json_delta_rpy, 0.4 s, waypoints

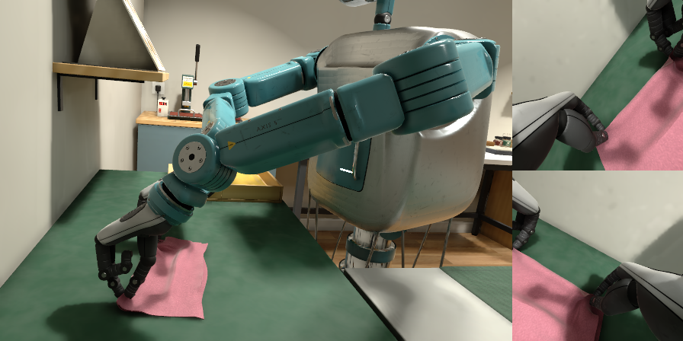R 563 54 822, 6 20 -98, 93 -37 -1, 0, tips 16 50 122, 16 65 125, 7 45 63. L 632 232 823, 2 7 -100, -93 36 0, 0, tips 16 -40 123, 17 -55 124, 7 -45 63. Base. Camera 670 761 1131, -38 -90 -22, -92 37 9

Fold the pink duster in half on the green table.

{"right": {"position": {"x": 2.7, "y": -0.9, "z": 1.5}, "grip": 0.05, "thumb": {"thumb_x": -1.2, "thumb_y": -20.2, "thumb_z": 2.2}, "index": {"index_x": -1.2, "index_y": -0.8, "index_z": 0.1}, "middle": {"middle_x": 0.0, "middle_y": -2.0, "middle_z": 7.0}}, "left": {"position": {"x": 2.2, "y": -1.2, "z": 1.9}, "grip": 0.09, "thumb": {"thumb_x": -1.3, "thumb_y": 11.4, "thumb_z": 1.2}, "index": {"index_x": -1.9, "index_y": -10.2, "index_z": 1.2}, "middle": {"middle_x": -1.0, "middle_y": 1.0, "middle_z": 10.0}}, "base": {"forward": -0.1, "left": -0.1, "turn_left": 0.0}}
